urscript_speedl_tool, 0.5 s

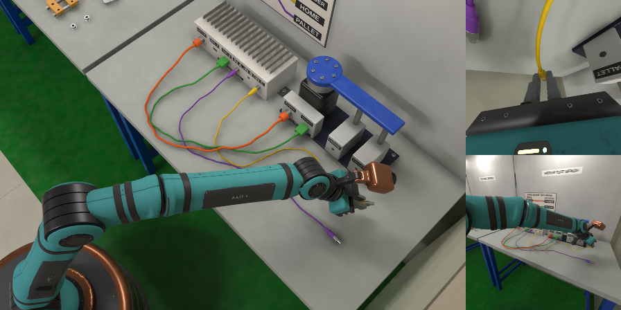R 312 1183 464, 71 70 -1, 1 1 100, 13. Camera 1261, -3 89 46, 100 3 0

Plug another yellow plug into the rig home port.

speedl(in_tool([0.085, 0.147, -0.086, -0.51, -0.01, -0.51]), a=5)
rq_move(255)
